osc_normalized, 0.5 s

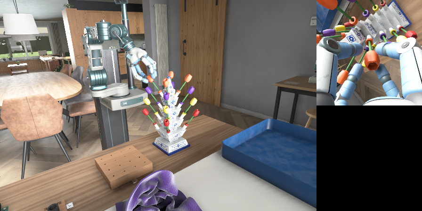R 553 -35 1128, 37 39 -85, -93 8 -36, 38, tips 0 -29 157, 28 0 158, 0 28 157, -29 0 157. Base. Camera 1374 -551 1306, -78 53 -32, 58 82 -5

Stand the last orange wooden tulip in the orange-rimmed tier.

[-0.277, -0.284, 0.337, 0.010, -0.102, -0.038, 0.26, 0.000, -0.071, 0.003, 0.066, 0.000, 0.003, 0.000, 0.070, 0.000, -0.070, 0.000, 0.000, 0.000, 0.000, 0.000]
